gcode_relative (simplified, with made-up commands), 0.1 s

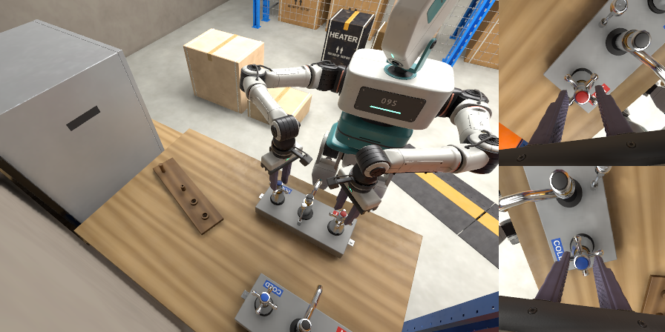R 488 -256 144, 0 0 -100, 87 -50 0, 38. L 519 -27 148, 0 0 -100, -71 -70 0, 44. Base. Camera 985 -118 870, -56 -28 -78, -42 91 -3

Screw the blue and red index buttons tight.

T1 G91 G1 X0.0 Y0.0 Z0.0 A0.0 B0.0 C0.0 S45.0
T2 G91 G1 X0.0 Y0.0 Z0.0 A0.0 B0.0 C0.0 S44.8
